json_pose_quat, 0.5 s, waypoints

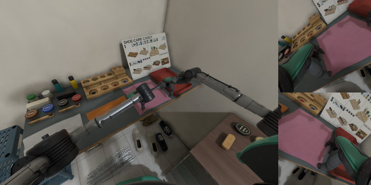R 550 -300 39, -4 10 -99, 95 32 0, 45, tips 15 6 124, 15 88 126, 7 43 74, -10 40 66, -21 39 60. L 483 -104 41, 2 -10 -100, -95 -32 1, 47, tips 15 -5 124, 15 -89 125, 7 -43 74, -10 -40 66, -22 -39 60. Base. Head -12 42. Camera 98 -18 515, 70 -16 -70, -21 -98 1
{"right": {"position": [0.550, -0.300, 0.039], "rotation": [0.045, -0.583, -0.811, -0.030], "gripper": 0.045, "thumb": [0.015, 0.006, 0.124], "index": [0.015, 0.088, 0.126], "middle": [0.007, 0.043, 0.074], "ring": [-0.010, 0.040, 0.066], "little": [-0.021, 0.039, 0.060]}, "left": {"position": [0.483, -0.104, 0.041], "rotation": [0.032, 0.810, -0.584, 0.038], "gripper": 0.047, "thumb": [0.015, -0.005, 0.124], "index": [0.015, -0.089, 0.125], "middle": [0.007, -0.043, 0.074], "ring": [-0.010, -0.040, 0.066], "little": [-0.022, -0.039, 0.060]}, "base": [0.000, 0.000, 0.000], "head": [-0.212, 0.732]}

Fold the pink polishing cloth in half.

{"right": {"position": [0.550, -0.300, 0.015], "rotation": [0.044, -0.569, -0.821, -0.030], "gripper": 0.047, "thumb": [0.015, 0.004, 0.124], "index": [0.015, 0.090, 0.126]}, "left": {"position": [0.480, -0.105, 0.016], "rotation": [0.033, 0.819, -0.571, 0.042], "thumb": [0.015, -0.004, 0.124], "middle": [0.007, -0.043, 0.073], "ring": [-0.010, -0.041, 0.066], "little": [-0.021, -0.038, 0.060]}, "head": [-0.213, 0.732]}
